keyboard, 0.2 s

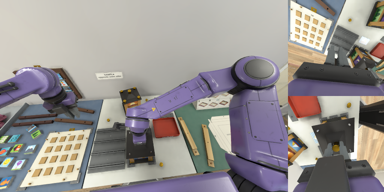R -21 492 162, 0 100 1, 10 1 -99, 25. L -329 399 242, 0 100 0, 94 0 33, 14. Base. Camera 701, 0 74 67, 100 0 0

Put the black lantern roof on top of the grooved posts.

R> r2 z14 L> d5 f18 w8 q5 z20
